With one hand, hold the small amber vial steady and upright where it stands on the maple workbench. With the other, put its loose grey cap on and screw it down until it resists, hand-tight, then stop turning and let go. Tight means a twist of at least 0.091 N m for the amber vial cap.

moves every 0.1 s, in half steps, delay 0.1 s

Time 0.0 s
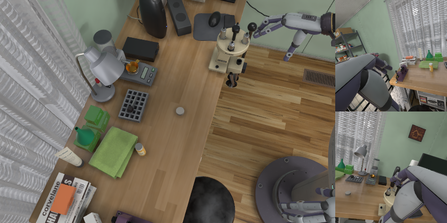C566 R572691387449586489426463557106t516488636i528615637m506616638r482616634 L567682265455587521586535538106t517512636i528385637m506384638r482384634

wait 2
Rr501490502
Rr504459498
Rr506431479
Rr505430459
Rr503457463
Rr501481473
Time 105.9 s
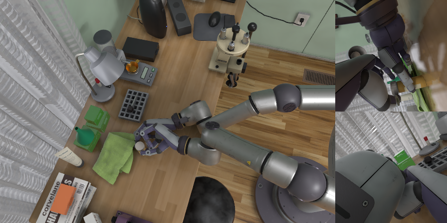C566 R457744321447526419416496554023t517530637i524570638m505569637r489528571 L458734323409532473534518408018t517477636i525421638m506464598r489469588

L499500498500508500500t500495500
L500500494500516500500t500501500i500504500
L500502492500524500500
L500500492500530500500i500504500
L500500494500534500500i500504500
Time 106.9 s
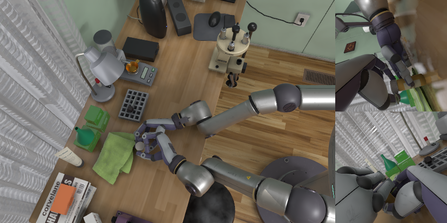C566 R457744321447526419416496554023t516530637i524569638m505569637r489528571 L457734322406531516490518402010t517473636i524429638m506464597r489470586

L501500498501520502500t502487497i499515495m500502495r500501495
L499500496503516503500i499514496m500502495r500501495
L499500496502516501500m500502495r500501495
Rt500522493i500492497 L497498497501518502500m500501495r500501495
L497498497501518502500m500501495r500501495
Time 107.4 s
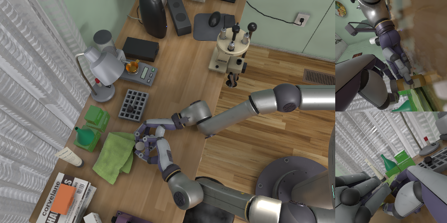C566 R457744321447526419416496554023t516530637i524569638m505569637r489528571 L458735322411531534471519406006t516471636i524430637m506468589r489471578

L497498497504520505500m500501495r500500495
L497498497505524509500m500501495r500500495
L499500496502518508500
L503502497501508504500i499514495m500500497
L501500498
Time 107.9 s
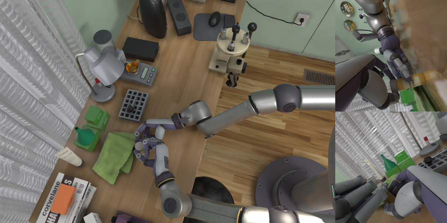C566 R457744321447526419416496554022t516530637i524570637m506569637r489528571 L458735322417527549454518413005t517471636i524430638m505469581r489472571

hold
hold
Lt502489498i499513496m500499499
L500500500499498498500t501495499i500506498
L500498500499494498500t499500500i500499500m500500501
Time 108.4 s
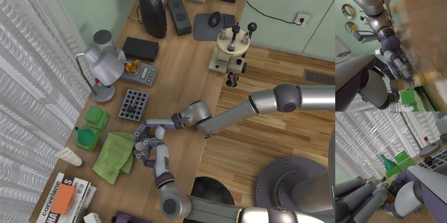C566 R457744321447526419416496554023t516530637i524569637m505569637r489528571 L458735322418527550453518414006t517471636i524430638m506469579r489472571

L499498502499492498500t500501500m500501501
L501498504498480494500t500502500i500499500
L502498506496468493500t500502500i500499500
L506498507496462493500t500504500i500497500
L504504507497458497500
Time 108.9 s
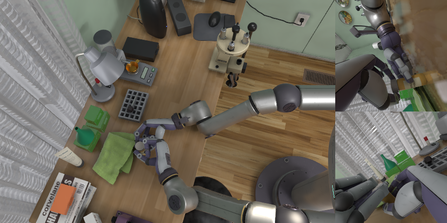C566 R457744321447526419416496554022t517530637i524570637m505569637r489528571 L457734322412530538467519408009t516473636i524427638m506469580r489472571

L504502507498456499500t500501500
L505504509498458499500i500498500m500499504r500500504
L502502508498460499500t500500501i500497500m500498510r500499510
L501502510499460498500t500501500m500496512r500499510
L499500511499460498500t500501500m500497510r500498510
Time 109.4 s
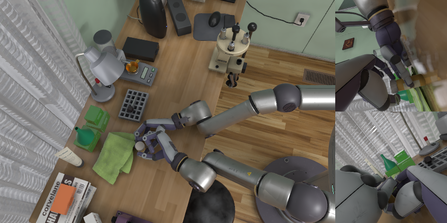C566 R457744321447526419416496554022t517530637i524570637m506569637r489528571 L458734322405531502503518402013t516476636i525423638m505468584r489472574

L499500511500462500500i500499500m500497509r500498508
L498498509500468500500r500499507
L500500506499476498500m500499505r500499504
L501500504499486498500m500499502
L500502500500494500500
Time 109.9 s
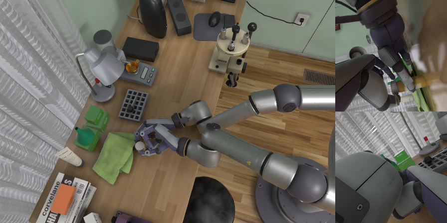C566 R457744321447526419416496554022t517530637i524570637m506569637r489528571 L458734323409532474533518408017t516476636i525421638m506464597r489470587

Lr500500501
L500500500
hold
Lt500496500i499504500
L500500500500502500500
L499500498500504500500
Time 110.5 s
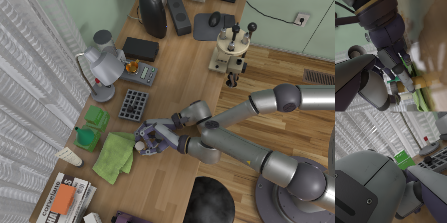C566 R457744321447526419416496554022t517530637i524570637m505569637r489528571 L458735323410532471536518408015t516475636i525423638m506464598r489470588

L499500498500506500500t500502500i499504500
L499500496500512500500i499504500
L500500494500520500500i499504500
L500502492500528500500i499504500
L500502492500534500500t501499500i500501500
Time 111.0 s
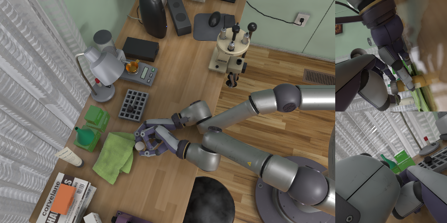C566 R457744321447526419416496554022t517530637i524570637m505569637r489528571 L458734322407532483524518405014t516476637i524428638m505464598r489470588

L500500492500536500500t501494499i500505498m500501499r500500498
L500500492500538500500t501488498i499510496m500502495r500501495
L498500492501542502500t501485497i499516495
L498500492502544501500m500502495r500501495
L496498495503546503500t501487497m500502495r500501495
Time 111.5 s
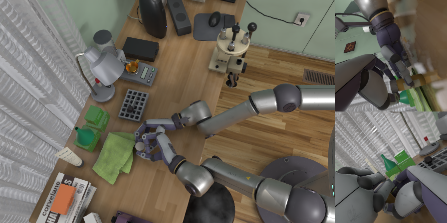C566 R457744321447526419416496554023t516530637i524570637m505569637r489528571 L457734322406532516489518402008t517472636i524430638m506465594r489470584

L496496493503546503500m500502495r500501495
L498500492501536504500m500502495r500501495
L500500494501522504500m500501495r500501495
L499498496503512503500i499515495m500501495r500501495
L497498497504510505500m500501495r500501495
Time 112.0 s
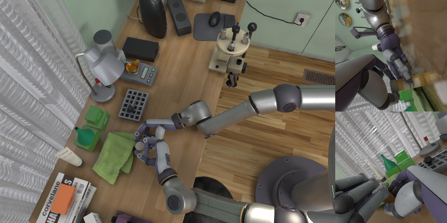C566 R457744321447526419416496554022t516530637i524570637m505569637r489528571 L458735322415530543461518410006t516472636i524430638m506468586r489472576

L498498499504510505500m500501495r500500495
L499498498503510503500
L499498498501508504500m500500497
hold
Lm500499498
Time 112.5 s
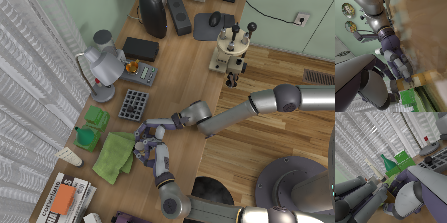C566 R457744321447526419416496554022t517530637i524570637m505569637r489528571 L458735322418527550453518414006t517472636i524430638m505469580r489472571

hold
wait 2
Lt501489498i499513496
L502500499499498498500t500495499i499506498
L500500500499494498500t500501500i500499500
L501498502499492498500i500499500
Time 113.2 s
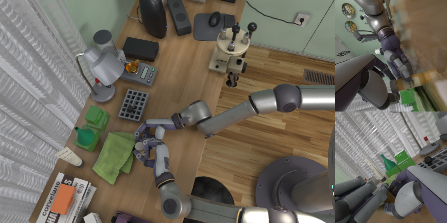C566 R457744321447526419416496554022t516530637i524570637m505569637r489528571 L458735322418527550454518413007t517472636i524430638m505468579r489472571

L501496504498480494500t500502500i500499500
L502496506496468493500t500502500i500499500
L504500507496462493500t500504500i500497500
L504504507497458497500i500497500
L504504507498458499500t500501500i500497500
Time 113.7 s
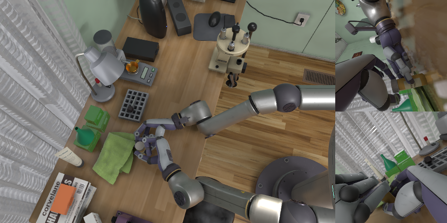C566 R457744322447526419416496554022t517530637i524570637m505569637r489528571 L457734322409531528478519404012t517476636i525426638m506468579r489472571

L504506507498458499500t500499500i500497500m500500504r500500504
L502504508498458499500i500497500m500498510r500499510
L501502510499460498500t500500501m500498510r500499510
L501502510499462498500m500497510r500498510
L499500511499462498500m500497509r500498508
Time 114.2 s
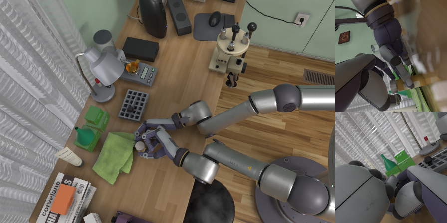C566 R457744321447526419416496554022t517530637i524570637m505569637r489528571 L457735322405531492514519403015t517476637i525422638m506467588r489471580

L499498511500468500500m500498508r500499506
L500500508500476500500m500499506r500499504
L501502502500484500500
L500502500m500499502
hold
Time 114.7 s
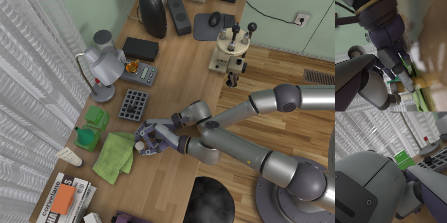C566 R457744321447526419416496554022t517530637i524570637m506569637r489528571 L458735323410532471536519409017t517477637i525422638m505464598r489469588

hold
L500500500500502500500t500498500i500502500
Lt500494500i500505500
L499500498500504500500i500505500
L499500498500506500500t500500499i500505500
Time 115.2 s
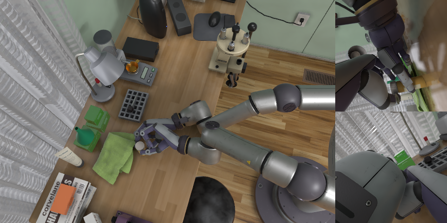C566 R457744322447526419416496554022t517531637i524570637m505569637r489528571 L458735323409532472535519408014t517474637i525425638m505463599r489469588

L499500496500514500500t500501500i500505500
L500500492498524501500i500505500
L499500490500530500500i500506500
L500500492500536500500t500496499i500504499m500500499
L498502492500538500500t500489498i499510497m500502496r500501496
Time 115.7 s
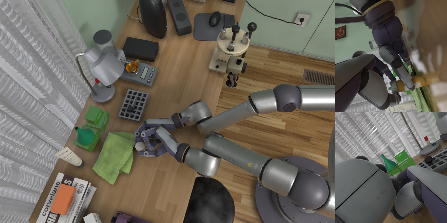C566 R457744321447526419416496554022t516530637i524570637m506569637r489528571 L457734322406532490516518403012t517475637i524430639m505463599r489469588

L498500492500540500500t501484496i499515494m500502495r500502495
L498500492502540501500i499516494m500502495
L498500492502538501500t501484497i498518494m500502495r500501495
L498500494501530502500m500502495r500501495
L499500496501520502500m500502495r500501495
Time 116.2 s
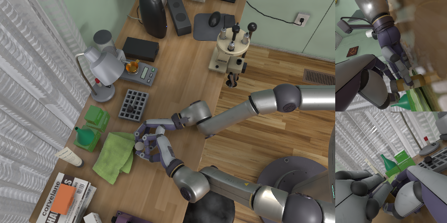C566 R457744321447526419416496554022t517530637i524570637m506569637r489528571 L458735322408532523482518403007t516472637i524430638m505466592r489471581

L497498497502518501500t502485496i499517494m500502495r500501495
L496498495502518501500m500501495r500501495
L496498495501516504500m500501495r500501495
L497498497501516504500m500501495r500500495
L497496497504520505500
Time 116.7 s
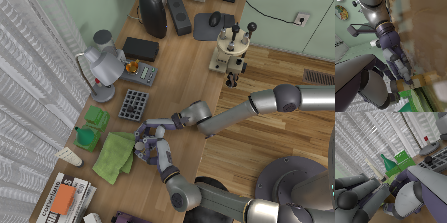C566 R457744321447526419416496554022t517531637i524570637m505569637r489528571 L458735322413531537467518407006t516472637i524430638m505468584r489473574

L494496495505524509500m500500496r500499497
L496498495504520507500
L499500496
hold
hold
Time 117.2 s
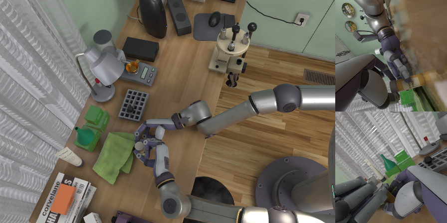C566 R457744321447526419416496554022t517531637i524570637m506569637r489528571 L458735322418528550453519413006t516472637i524430638m506469580r489472570

Lt501492498i499509497
L499498498498498501500t499500500i500501500
L500498500498496501500t500501500i500499500
L499496502499492498500t500502500i500499500
L499496504499480496500t500502500i500499500
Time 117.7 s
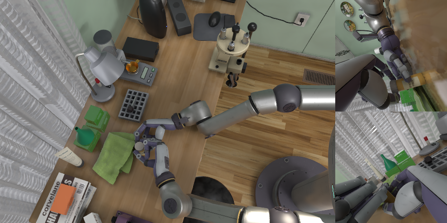C566 R457744321447526419416496554022t517531637i524570637m506569637r489528571 L458735322417528548455518412009t516473637i524428639m506469580r489472570

L502496506496468493500t500503500i500498500
Ri500492498 L504500507496462493500i501496500
L504504507497458497500t500501500i500496499
L504504507498456499500m500500502r500500502
L505502509498458499500t500499500i500498500m500498510r500499509
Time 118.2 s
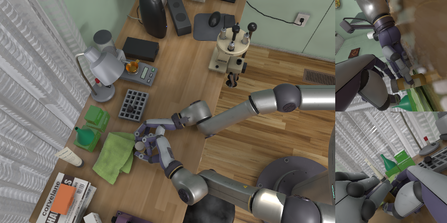C566 R457744321447526419416496554022t517531637i524570637m506569637r489528571 L457734322407531520485519403014t516476637i525424638m505469580r489472570

L502502508499460498500i500499500m500498510r500499510
L500502508499460498500m500497510r500498510
L501500510500460500500m500497510r500498509
L499498513500462500500m500497508r500499507
L498498509500468500500m500498506r500499505
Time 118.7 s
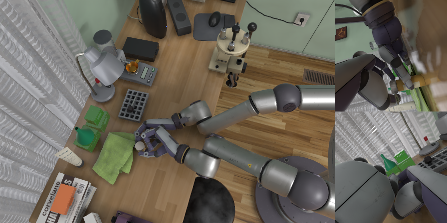C566 R457744321447526419416496554022t517531637i524570637m505569638r489528571 L458734322406531485521519404015t516475637i525423638m506465594r489470584

L500500506500476500500
L501500502499486498500
Lr500500501
L500500500500498500500
hold
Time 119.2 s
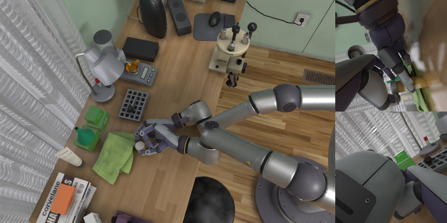C566 R457744322447526419416496554022t517531637i524570637m506569638r489528571 L458735323410532471536518408016t516476637i525423638m506464598r489469588

Lt500499500i500501500
Li499504500
hold
L499500498500502500500i499505500
L499500498500504500500i499505500
L499500498500506500500
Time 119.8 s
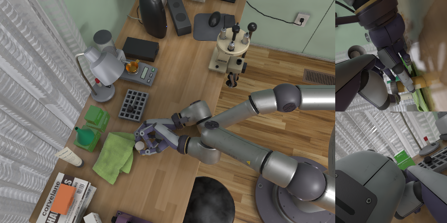C566 R457744322447526419416496554022t517531637i524570637m506569638r489528571 L458735323410532472535518408014t516475637i524427638m505464598r489469588

L499500498500508500500i499505500
L500500494500516500500t501494499i500504499r500500499
L500502492500526500500t501487497i499511496m500502496r500501496
L499502490500534500500t502481495i499517493m500502495r500502495
L500500492500538500500i498518493m500502495r500501495
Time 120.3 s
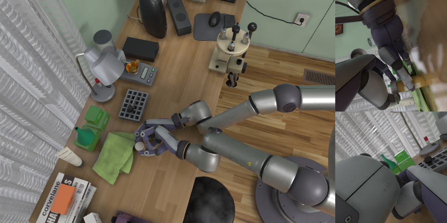C566 R457744321447526419416496554023t517531637i524570637m506569638r489528571 L457734322407532484523518404010t517473636i524429638m506464598r489470587

L500500492500538500500t501483496i498519493m500502495r500501495
L498498492501540502500m500502495r500501495
L496498493501542502500m500502495r500501495
L498498492502540501500m500501495r500501495
L498500494502532501500m500501495r500501495
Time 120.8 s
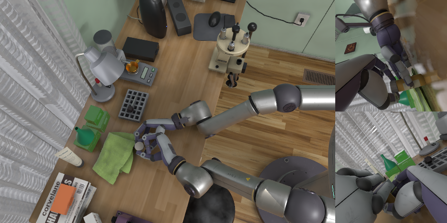C566 R457744321447526419416496554023t517531637i524570638m505569638r489528571 L457734322407532518488518402007t517472636i524430638m505467589r489472579

L498500494501522502500m500501495r500501495
L497498497501516502500m500501495r500500495
L497498497501516504500
L497498497503516503500m500500496r500499497
L497496497503516503500
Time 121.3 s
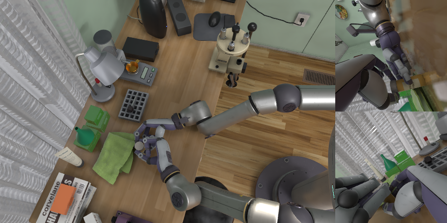C566 R457744321447526419416496554022t517531637i524570638m506569638r489528571 L458735322412531537467518407006t516472636i524430638m506469582r489472572

L494496495504518507500
L496498495505520509500
L499500496502514506500
hold
hold
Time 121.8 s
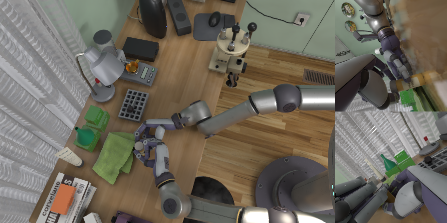C566 R457744321447526419416496554022t517531637i524571638m506569638r489528571 L458735322418528550453518413006t516472636i524430638m506469579r489472571

Lt501485497m500499499
L498498501500498500500t500493499i499509498
Lt500500499i500499500m500500501
L500496500500496500500t500501500m500501501
L500496500499492498500t500502500i500499500
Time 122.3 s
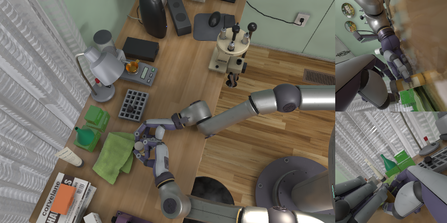C566 R457744321447526419416496554022t517531637i524571638m505569638r489528571 L458735322418527550454518413008t516473636i524429638m506468579r489472571

L501496504499480496500i500499499
L502498506496468493500t499502500i500498500
L504500507496460493500t499501500
L504504507497458497500t500499500i500499500
L505504509498458499500t500499500
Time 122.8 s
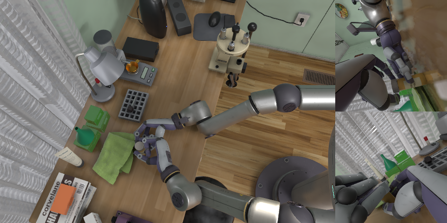C566 R457744321447526419416496554022t517531637i524571638m506569638r489528571 L457734322410530531474519405011t516475636i525426638m505469580r489472571

L505504509498458499500i500498500m500499507r500500506
L503502510498458499500m500498510r500499510
L500502508498460499500t500501500i500498500m500496514r500499512
L501502510499462498500m500497510r500498510
L499500511500462500500m500497508r500498508
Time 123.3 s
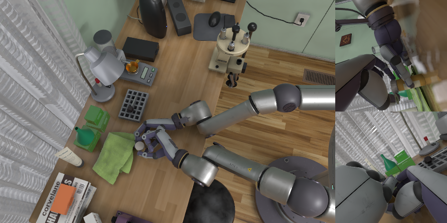C566 R457744321447526419416496554022t517531637i524571638m505569638r489528571 L457734322405531499507518402012t516474636i525424638m505468587r489472578

L499498511500468500500m500498505
L500500506499474498500r500499503
L501500502499484498500
hold
hold
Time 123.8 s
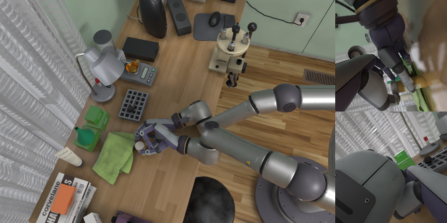C566 R457744322447526419416496554022t517531637i524571638m506569638r489528571 L457734323410532471535518408015t516475636i525423638m505464598r489469588

L500500500m500500501
Rt499523493i500490497m500487494 L500500500500502500500t501496500i500504500
Ri500489497m500486494
Ri500489497 L499500498500502500500t501501500i500504500
Ri500489497 L499500498500506500500t500502500i499504500
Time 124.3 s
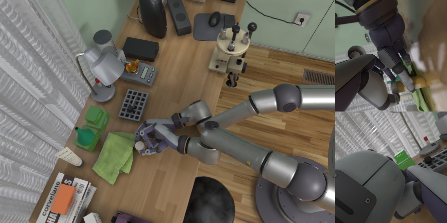C566 R457744322447526419416496554022t517531637i524570638m506569638r489528571 L458734323410532472535518408012t516474637i525426638m505464599r489469588

L501500496500510500500i499504500
L500500494500518500500i500504500
L500502494500526500500t500499500i500501500
Rt500524492i500490497 L500502492500532500500t501490498i499509497m500501497r500501498
L500500492500536500500t502481496i499518493m500502495r500502495
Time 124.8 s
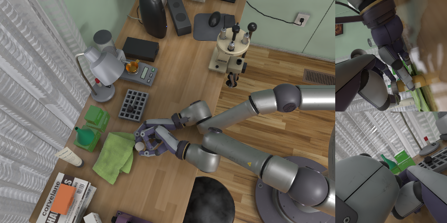C566 R457744321447526419416496554022t516531637i524570638m506569638r489528571 L457734322407532484522518404013t516476637i524429638m506464599r489469588

L500500492501538502500t502476494i498524490m500502495
L500500494502538501500m500502495r500501495
R500500500 L501500502500494500500t502477493i498524490m500502495r500501495
Lm500502495r500501495
Lm500502495r500501495
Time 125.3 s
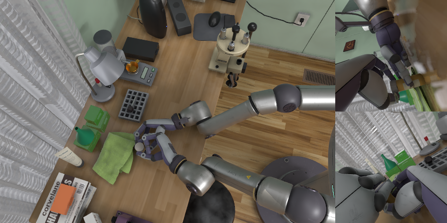C566 R457744321447526419416496554022t516531637i524570638m505569638r489528571 L457734321405532506499518402007t516472636i524431638m506467592r489471581

Lm500501495r500501495
Lm500501495r500501495
L499498498m500501495r500500495
L499498496500508500500m500501495r500500496
L498498494500516500500
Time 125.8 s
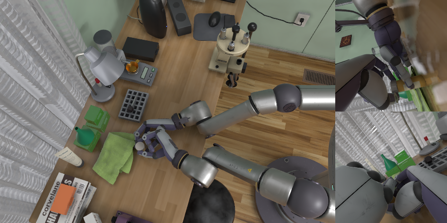C566 R457744321447526419416496554022t516531637i524570638m506569638r489528571 L458734322405532501505518402006t515472636i524431638m505469584r489473573

L498498494500524500500
L498498494501530502500t504478494m500499498r500500499
L498498494501532502500
L498498494500532500500
L499500496500526500500
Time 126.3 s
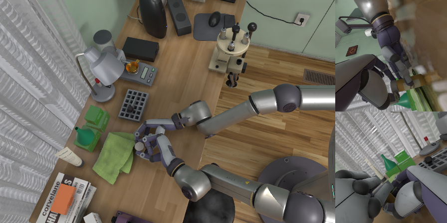C566 R457744321447526419416496554022t516531637i524570638m506569638r489528571 L457734322407531521484518403006t517472636i524431638m506469580r489473571

L499500496501518502500
L499500498501514502500
L499498496502512501500
L499498498502512501500
L498498499501512504500
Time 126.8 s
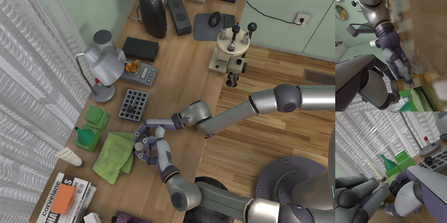C566 R457744321447526419416496554022t516531637i524570638m506569638r489528571 L458735322412531535469517407006t517472636i524431638m506468579r489473571

L497498497502518506500
L499500496504522507500
L501502496504516505500
hold
L500498500
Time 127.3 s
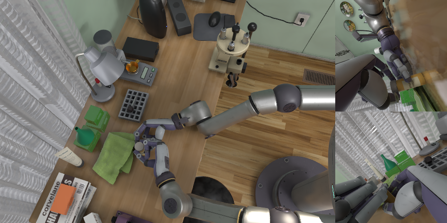C566 R457744321447527420416496554022t517531637i524570638m506569638r489528571 L458735322417527549454518413006t517472636i524431638m505468579r489473571

Lt502477493m500500499
hold
Lt502482496i499518494
Lt501494499i500506498m500500501
L500500500500498500500t500501500i500499500m500500501
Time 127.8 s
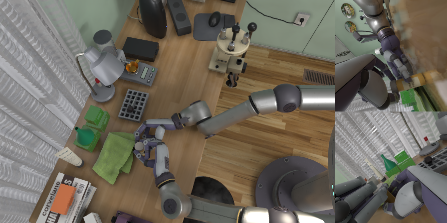C566 R457744321447526420416496554022t517531637i524570638m505569638r489528571 L458735322418527550454518413006t516472636i524431638m505468578r489473571

L500498500499496498500t500502500i500499500
L501498502497492497500t500502500i500499500
L501496504496478495500t500502500i500499500
L502496508498466492500t500503500i500498500
L504500507496460495500t500501500
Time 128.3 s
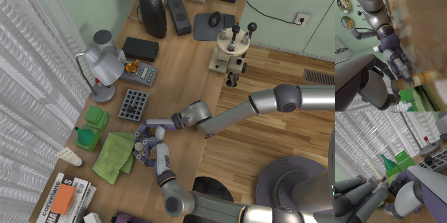C566 R457744321447527419416496554022t517531637i524570638m505569638r489528571 L457734322414529542461518410010t517475636i524428638m505468579r489473571

L504506505497456497500
L504506507497456497500
L503506510497458497500
L503502510498460499500
L502502508498468501500i500498500m500500504r500500504
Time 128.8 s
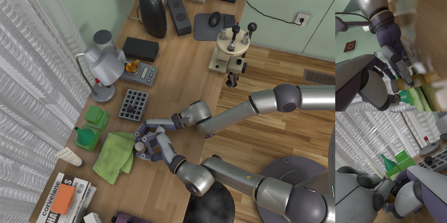C566 R457744321447526419416496554022t516531637i524570638m505569638r489528571 L457734322406531511495518402012t517476636i525426638m506468579r489473571

L502502508500476500500m500499509r500499509
L499502504499486498500t500499500i500498500m500498510r500499510
Lm500497510r500498510
Li500499500m500497510r500498509
Lm500497508r500498507
